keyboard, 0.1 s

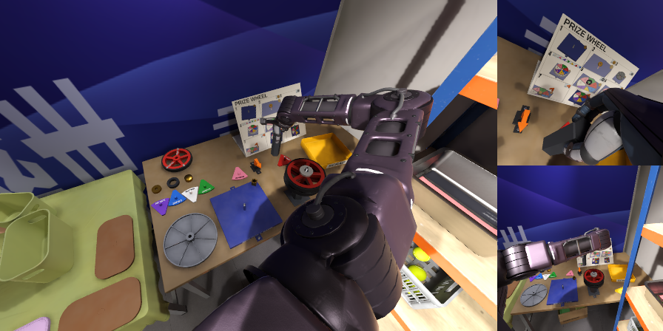R 112 496 561, 0 100 -8, 2 8 100, 27, tips 13 18 104, 20 58 105, 5 58 105, -8 35 47, -18 35 43. Base. Head -48 50. Camera 757, 0 77 64, 100 0 0

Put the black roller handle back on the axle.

> d14 r12 s13 e1 x15
